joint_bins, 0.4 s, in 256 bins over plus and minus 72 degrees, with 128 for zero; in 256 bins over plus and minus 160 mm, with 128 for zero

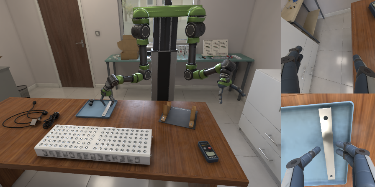R joints 48 -10 112 -29 -74 -132, 284 -523 32, 0 0 -100, 8 100 0, 39, tips 0 -29 146, 12 28 146, -12 28 147. L joints 34 -3 125 37 -106 49, 491 400 183, 64 28 -72, -3 -92 -38, 126, tips 0 75 145, 12 -74 147, -12 -74 147. Torso joints 606. Base. Camera 1424 -205 704, -89 -2 -45, -1 100 -3

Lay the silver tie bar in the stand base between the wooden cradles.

128 128 126 128 130 129 79 128 128 128 128 128 128 128 128 128 128 128 128 128 128 128 255 128 128 128 128 128 128 128 128 128 128 128 128 128
